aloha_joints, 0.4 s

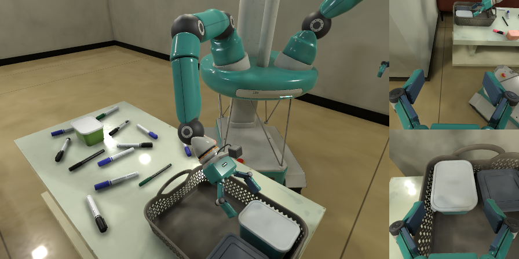R joints 21 72 72 81 34 37, 688 -190 92, 59 59 -55, 71 -71 0, 96. L joints 63 18 123 54 62 26, 352 373 291, 59 -64 -50, -73 -68 1, 96. Torso joints 299. Camera 1078 -337 562, -84 3 -54, 3 100 0
[1.106, 0.321, 2.155, 0.950, 1.086, 0.445, 1.00, 0.366, 1.248, 1.263, 1.417, 0.590, 0.640, 1.00, 0.299]

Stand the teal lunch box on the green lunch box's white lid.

[1.106, 0.321, 2.155, 0.950, 1.086, 0.445, 1.00, 0.308, 1.387, 1.051, 1.340, 0.567, 0.785, 1.00, 0.299]
